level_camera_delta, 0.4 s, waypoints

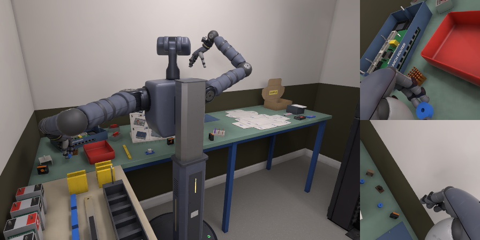R 125 85 1531, 0 100 0, -84 0 55, 96, tips 15 -12 123, 21 106 124, 4 106 125, -13 107 122, -28 104 102. L -577 505 969, 0 100 0, 11 0 -99, 19, tips 14 -27 124, 24 -61 126, 7 -62 125, -10 -40 61, -21 -40 55. Base. Camera 547, 0 31 95, 100 -1 0

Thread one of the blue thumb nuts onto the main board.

R501500500t500500500 L500476500500500500485t502487497i499508498m499505498r500500496l500499497 B500500500
